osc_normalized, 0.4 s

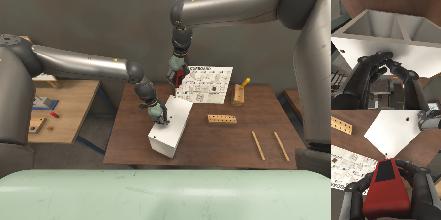R 604 -61 401, 0 1 -100, -40 92 1, 35, tips 0 -22 143, 23 27 146, 0 31 146, -23 -15 136. L 424 6 279, -14 -35 -93, 92 -39 1, 0, tips 0 8 144, 23 7 140, 0 -6 147, -23 -2 145. Base. Head 0 57. Camera 121 1 855, 54 0 -84, 0 -100 0

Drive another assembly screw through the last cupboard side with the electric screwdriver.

[0.002, -0.002, -0.013, 0.000, 0.000, 0.000, 0.68, 0.000, 0.000, 0.000, 0.000, 0.000, 0.000, 0.000, 0.000, 0.000, 0.000, 0.000, 0.000, 0.000, 0.000, 0.000, 0.000, 0.000, 0.000, 1.00, 0.000, 0.000, 0.000, 0.000, 0.000, 0.000, 0.000, 0.000, 0.000, 0.000, 0.000, 0.000, 0.000, 0.000, 0.000, 0.000, 0.000]
